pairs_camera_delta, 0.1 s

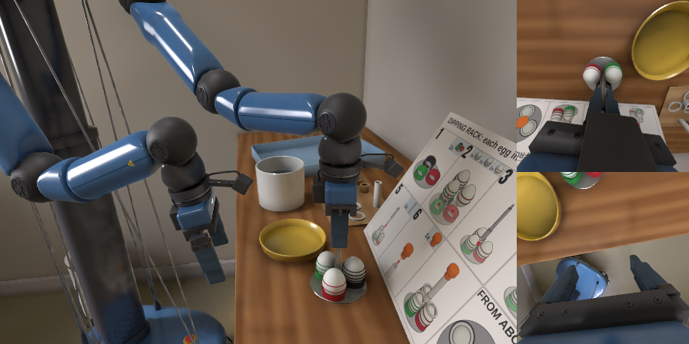R -73 150 601, 26 88 39, 4 40 -92, 94. L 146 120 610, 8 92 39, 18 -39 90, 9. Base. Camera 463, -7 -92 -39

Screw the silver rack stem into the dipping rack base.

R: position x=+1 y=+0 z=+0 | L: position x=+0 y=+3 z=+1 rotation rx=+0.9 ry=+11.5 rz=+4.9 grip=+11 | base forward=+0 left=+0 turn_left=+0.0
